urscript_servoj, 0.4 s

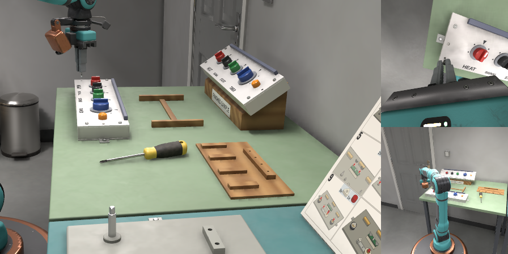R joints -64 -15 118 0 78 -165, 254 387 79, 0 0 -100, 75 -66 0, 7. Base. Camera 774 -1249 448, -10 95 -31, 99 11 4
servoj([-1.1105, -0.2689, 2.0528, -0.0023, 1.3561, -2.8806])
rq_move(238)
set_base([0.000, 0.000, 0.0000])

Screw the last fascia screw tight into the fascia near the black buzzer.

servoj([-1.1070, -0.2675, 2.0733, 0.0070, 1.3332, -2.8863])
rq_move(255)
set_base([0.000, 0.000, 0.0001])
